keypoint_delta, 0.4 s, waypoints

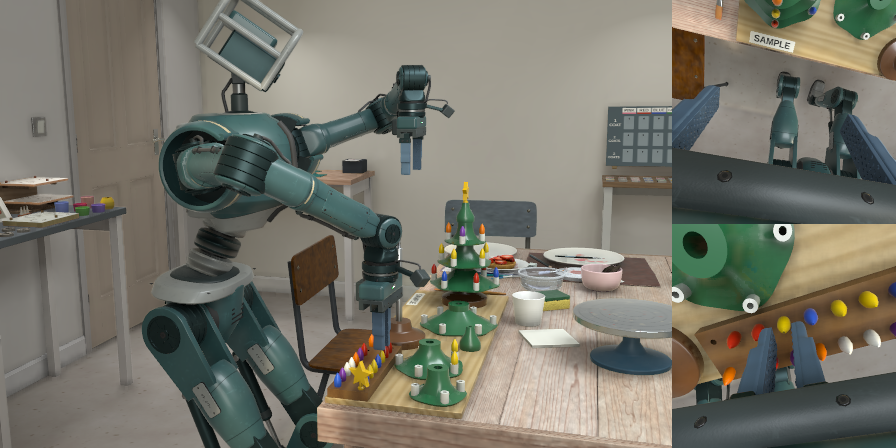R 77 467 1360, 0 100 0, -40 0 -92, 16. L 177 190 1817, -1 100 0, -31 -1 -95, 110. Base. Camera 535, 0 18 98, 100 2 0

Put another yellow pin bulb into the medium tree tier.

R500527501 L500500500 B500500500
